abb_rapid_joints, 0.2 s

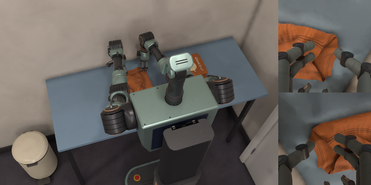R joints 47 -15 45 -4 -94 -160, 625 -67 62, -3 10 -99, -99 16 5, 34, tips 0 -26 146, 12 25 147, -12 25 147. L joints 46 -15 47 -5 -95 -161, 622 67 62, -3 -10 -99, 99 15 -4, 34, tips 0 26 146, 12 -25 147, -12 -25 147. Torso joints 746. Base. Camera -528 336 1616, 52 -17 -84, -31 -95 1
T_ROB_R: MoveAbsJ [47.4,-15.1,45.0,-4.3,-93.9,-159.7], vmax, fine, tool0;
T_ROB_R: g_MoveTo 33.7;
T_ROB_R: Set_thumb [0.0,-26.1,145.6];
T_ROB_R: Set_index [11.5,24.9,146.9];
T_ROB_R: Set_middle [-11.5,24.6,147.0];
T_ROB_L: MoveAbsJ [46.3,-15.3,46.9,-4.7,-94.7,-160.5], vmax, fine, tool0;
T_ROB_L: g_MoveTo 34.1;
T_ROB_L: Set_thumb [0.0,26.1,145.6];
T_ROB_L: Set_index [11.5,-25.1,146.9];
T_ROB_L: Set_middle [-11.5,-25.1,146.7];
Set_torso [746.0];
Set_base [0.0,0.0,0.0];

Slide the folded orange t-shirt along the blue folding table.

T_ROB_R: MoveAbsJ [49.0,-15.1,39.6,-4.6,-91.0,-159.1], vmax, fine, tool0;
T_ROB_R: g_MoveTo 33.5;
T_ROB_R: Set_thumb [0.0,-25.3,145.5];
T_ROB_R: Set_index [11.5,25.0,146.9];
T_ROB_R: Set_middle [-11.5,24.7,147.0];
T_ROB_L: MoveAbsJ [47.6,-15.4,42.1,-5.8,-91.9,-159.9], vmax, fine, tool0;
T_ROB_L: g_MoveTo 33.8;
T_ROB_L: Set_thumb [0.0,25.3,145.5];
T_ROB_L: Set_index [11.5,-24.6,146.8];
T_ROB_L: Set_middle [-11.5,-24.6,146.6];
